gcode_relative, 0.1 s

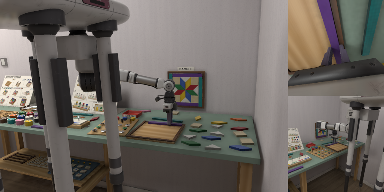R 682 -216 32, -1 0 -100, 100 0 -1, 23. Base. Camera -584 -583 479, 90 38 -21, 38 -93 -4

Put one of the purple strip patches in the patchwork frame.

G91 G1 X0.1 Y-0.4 Z-0.4 A0.0 B0.0 C0.0 S38.6
